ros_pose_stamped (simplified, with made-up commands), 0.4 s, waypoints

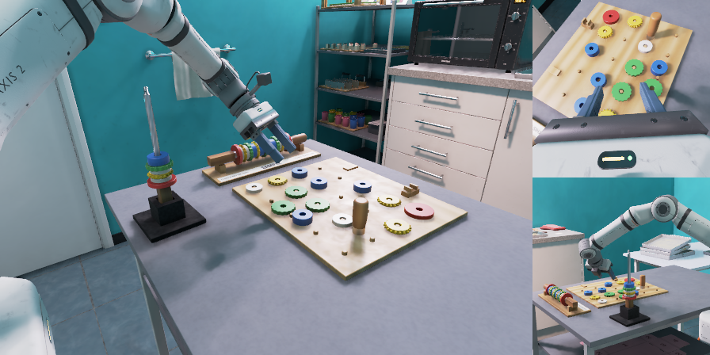R 679 255 114, 33 -62 -71, -88 -47 0, 61. Base. Camera 227 -328 389, 51 75 -42, 81 -58 -4
pose: {position: {x: 0.6793, y: 0.2552, z: 0.1138}, orientation: {x: 0.792, y: -0.477, z: 0.325, w: 0.196}}
gripper: {position: 0.0609}
base: {forward: 0.0000, left: 0.0000, turn_left: 0.000}

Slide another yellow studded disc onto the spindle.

pose: {position: {x: 0.7693, y: 0.1424, z: 0.0831}, orientation: {x: 0.810, y: -0.445, z: 0.336, w: 0.180}}
base: {forward: 0.0002, left: 0.0000, turn_left: 0.000}
